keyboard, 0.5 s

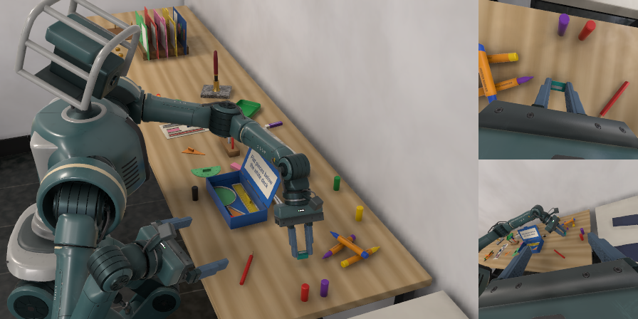R -70 757 883, 70 29 65, 61 23 -76, 110. L 154 983 1118, 10 91 -41, -97 0 -24, 27. Base. Camera 1020, 0 54 84, 100 0 0

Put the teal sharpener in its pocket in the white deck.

L> r32 x27
